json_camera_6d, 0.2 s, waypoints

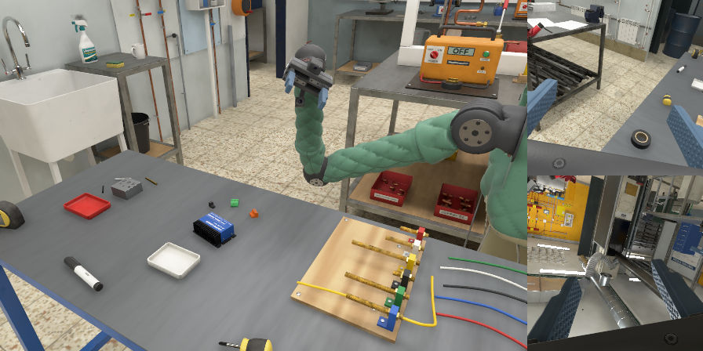R 93 -176 799, -14 60 -79, 90 41 15, 70. L 426 142 233, -98 17 8, 0 -41 91, 110. Camera 566, -2 -87 -49
{"right": {"position": [0.093, -0.176, 0.799], "rotation": [-0.413, 0.687, 0.598, 0.899, 0.410, 0.151], "gripper": 0.070}, "left": {"position": [0.426, 0.142, 0.233], "rotation": [-0.190, -0.897, -0.400, 0.002, -0.408, 0.913], "gripper": 0.110}}

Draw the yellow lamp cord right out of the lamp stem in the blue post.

{"right": {"position": [0.099, -0.137, 0.776], "rotation": [-0.466, 0.588, 0.661, 0.870, 0.439, 0.223], "gripper": 0.032}, "left": {"position": [0.426, 0.142, 0.233], "rotation": [-0.188, -0.897, -0.400, 0.002, -0.408, 0.913], "gripper": 0.110}}
